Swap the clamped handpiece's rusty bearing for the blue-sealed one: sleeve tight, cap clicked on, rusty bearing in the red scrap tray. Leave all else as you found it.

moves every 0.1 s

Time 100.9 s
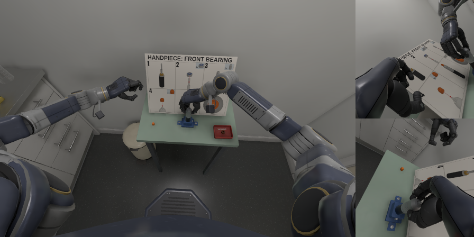C558 R514645348501600500408501538019t514530624i522565625m504564625r488560622l473562610e593601289 L457633366562570535439571466016t517475607i517431608m506456574r490460566l479461560e385579279 E503558

R500500499500548501500
R500500499500548500500
R500500499500549500500
R500500500500551499500
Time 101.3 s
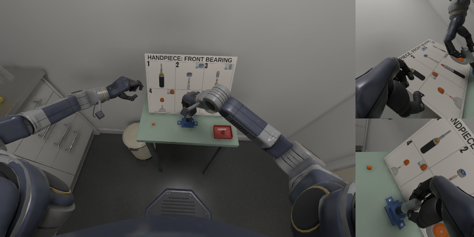C558 R514645348499600500458500591019t514530624i522565625m504564625r488560622l473562610e589611280 L457633366562570535439571466016t518475607i517431608m506456574r490460566l479461560e385579279 E503558

R500500500500553499500
R501500500500553499500
R501500500500553499500e460500522
R501500500500553499500
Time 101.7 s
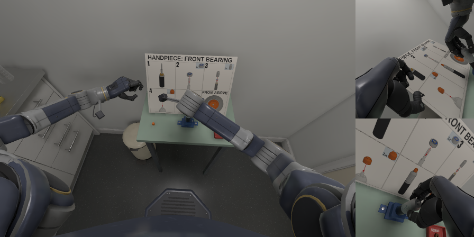C558 R514645349499600500536500593019t513530624i522564625m504564625r488560622l473562610e573616285 L457633366562570535439571466016t517475607i517431608m506456574r490460566l479461560e386579280 E503558

R502500500500553499500t505515496m500496499
R502499500499552499500t504513497i499493498m500497499e455487523
R501499499499535499500t502505499i500497500m500499500
R501499499499514499500t499500500i500501500m500501500
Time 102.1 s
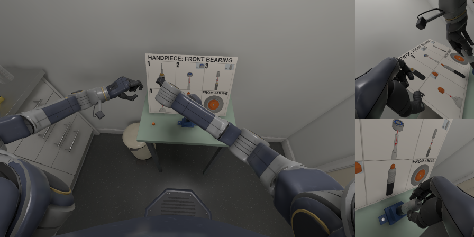C558 R514645349499600501583500555020t513529624i522564625m504564625r488560622l473562610e557612292 L457633366562570535439571466016t518475607i517431608m506456574r490460566l479461560e386579279 E503558

Rt500498500i500502500m500502500r500502500l500502500
Rt500497500i500503500m500504500r500504500l500504500
R501500498i500503500r500504500l500504500
Ri500501500
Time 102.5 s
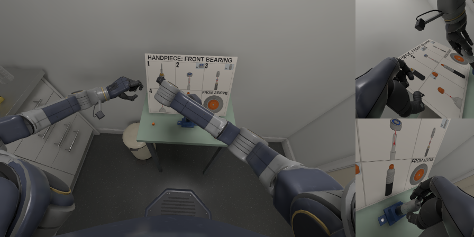C558 R514645349500600500584500555027t513525624i522567625m504567625r488564622l473566610e556612293 L457633366562570535439571466016t517475607i517431608m506456574r490460566l479461560e386579279 E503558

Rt501499500i500501500m500501500r500504500l500504500
Rm500501500r500506500l500506500
R501500499500492500500t501499500i499501500m500501500
R502500499500471500500t501499500i499501500m500501500
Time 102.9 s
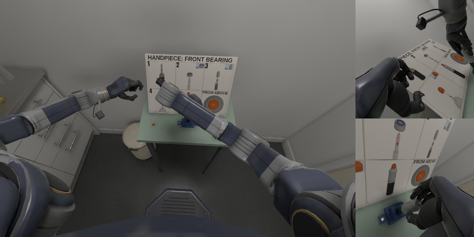C558 R514645348500600500577500564029t514525624i521568625m504568625r487570622l473571610e557612292 L457633366562570535439571466016t518475607i517431608m506456574r490460566l479461560e386579279 E503558

R502499498500454500500e540509484
R502499498500448500500i500501500m500501500
R501500498500447500500e542505478
R500499499500447500500
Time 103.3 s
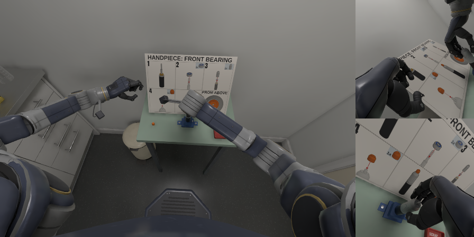C558 R514645348501600499508501600030t515524624i521569625m504569625r488570622l473572610e574616284 L457633366562570535439571466016t517475607i517431608m506456574r490460566l479461560e385579279 E503558

R500499499500447501500e538494485
R500500499500447501500
R501500499500448501500
R502499499500450501500
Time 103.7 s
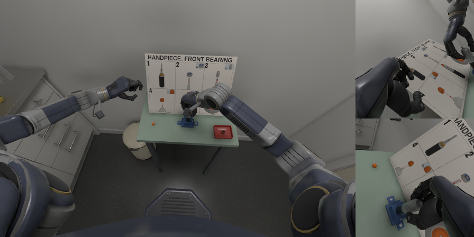C558 R514645348501600500434501575030t515524624i521569625m504569625r488570622l473572610e589611281 L457633366562570535439571466016t517475607i517431608m506456574r490460566l479461560e385579279 E503558

R502499500500451501500
R502499500499452501500
R501498501499452501500
R500498500500450501500
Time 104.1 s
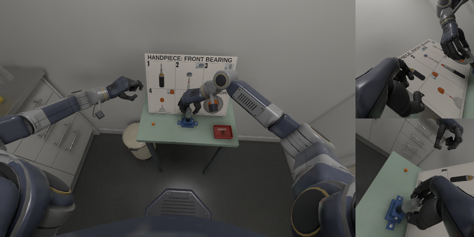C558 R514645348501600500401501510030t515524624i521569625m504569625r488570622l473572610e592601290 L457633366562570535439571466016t517475607i517431608m506456574r490460566l479461560e385579279 E503558

R499498499500448501500
R499498499500447500500e465473538
R499498499500449500500t500503500i500497500m500497500r500496500l500497500
R500498499500468501500t500504500i500496500m500495500r500494500l500495500
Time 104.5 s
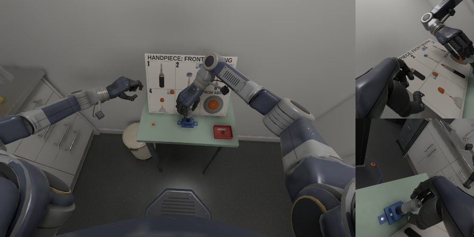C558 R514645348500600500421500439028t515525624i521568625m504568625r488568622l472571610e578590304 L457633366562570535439571466016t517475607i517431608m506456574r490460566l479461560e385579279 E503558

R500499499500489501500t500504500i500496500r500494500
Rt500499500i500496500m500495500r500494499l500495500
Ri500495500m500495500l500495500
R501500499500501499500t500504499i500498500m500499500r500496500l500495500
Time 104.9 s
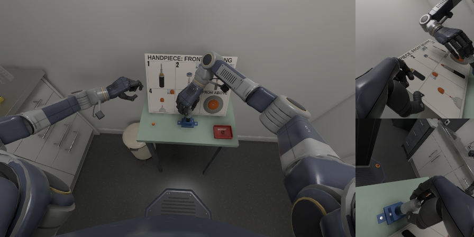C558 R514645348500600500423500436023t515525624i521564626m504562625r488561621l472564610e575589306 L457633366562570535439571466016t518475607i517431608m506456574r490460566l479461560e385579279 E503558

R501500499500504499500t502516496i500493498m500498499r500498500
R502500499500521500500t503526492i499489496m500496498e519508489
R502500499500542500500t502522493i499488496
R501500498500552500500t502522493i499486495m501494498r500499500l500499500
